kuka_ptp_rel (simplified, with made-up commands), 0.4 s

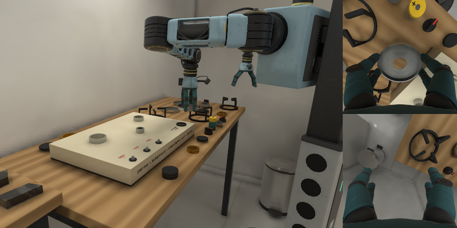R joints 88 66 -94 76 91 -84 -38, 513 -453 143, 0 0 -100, 67 74 1, 112, tips 19 -66 131, 19 66 131, -19 66 131, -19 -66 131. L joints 89 39 -102 110 84 -77 34, 428 115 103, 1 0 -100, -80 60 -1, 81, tips 19 49 131, 19 -48 132, -19 -49 131, -19 49 132. Torso joints 715. Base. Camera -307 860 361, 72 -63 -28, -65 -76 3

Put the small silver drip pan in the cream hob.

R: PTP_REL {A1 -0.16, A2 -0.10, A3 -0.04, A4 -0.27, A5 0.05, A6 0.18, A7 -0.18}
L: PTP_REL {A1 4.18, A2 17.35, A3 -0.94, A4 13.54, A5 0.75, A6 -2.47, A7 -6.56}
L: GRIP(65.7)
SET_torso({t1 1.0})
